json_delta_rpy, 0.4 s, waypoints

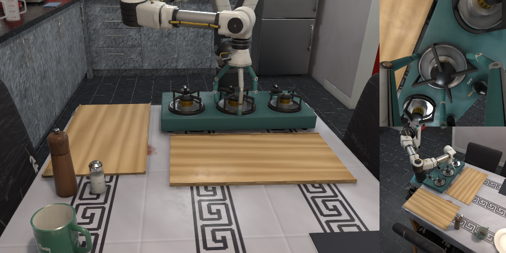R 481 -180 71, 0 0 -100, -96 28 0, 135, tips 0 -72 199, 64 38 199, -64 38 199. Base. Camera 1538 -694 549, -86 28 -44, 30 95 1

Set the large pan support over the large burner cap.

{"arm": {"position": {"x": -0.1, "y": -0.2, "z": -0.9}, "rotation": {"roll": 0.0, "pitch": -0.1, "yaw": 0.0}, "grip": 0.78, "thumb": {"thumb_x": 0.0, "thumb_y": -1.0, "thumb_z": 0.0}, "index": {"index_x": 1.5, "index_y": 0.8, "index_z": -0.2}, "middle": {"middle_x": -0.5, "middle_y": 0.1, "middle_z": 0.5}}, "base": {"forward": 0.1, "left": 0.0, "turn_left": 0.0}}
